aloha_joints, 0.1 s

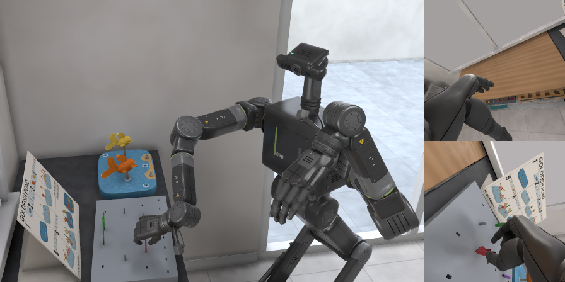R joints 94 4 -121 68 61 -93 89, 569 -129 80, -15 -49 -86, 88 -46 11, 8, tips 15 30 124, 15 64 125, 6 43 74, -10 40 66, -21 39 59. L joints 99 55 -38 90 71 -116 23, 455 381 482, 0 0 -100, -100 0 0, 96, tips 15 12 123, 21 -106 124, 4 -106 125, -13 -107 122, -28 -104 102. Torso joints 302. Base. Camera 1133 974 1089, -53 -71 -46, -81 59 3
[1.729, 0.958, -0.664, 1.567, 1.248, -2.017, 0.402, 1.00, 0.015, 0.012, 0.123, 0.021, -0.106, 0.124, 0.004, -0.106, 0.125, -0.013, -0.107, 0.122, -0.028, -0.104, 0.102, 1.632, 0.062, -2.104, 1.190, 1.059, -1.619, 1.561, 0.09, 0.015, 0.030, 0.124, 0.015, 0.064, 0.125, 0.006, 0.043, 0.074, -0.010, 0.040, 0.066, -0.021, 0.039, 0.059, 0.302, 0.000, 0.000, 0.000]

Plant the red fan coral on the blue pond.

[1.729, 0.958, -0.664, 1.567, 1.248, -2.016, 0.402, 1.00, 0.015, 0.012, 0.123, 0.021, -0.106, 0.124, 0.004, -0.106, 0.125, -0.013, -0.107, 0.122, -0.028, -0.104, 0.102, 1.617, 0.052, -2.116, 1.186, 1.045, -1.628, 1.587, 0.06, 0.015, 0.032, 0.124, 0.015, 0.061, 0.125, 0.006, 0.044, 0.074, -0.010, 0.040, 0.066, -0.021, 0.039, 0.059, 0.302, 0.000, 0.000, 0.000]
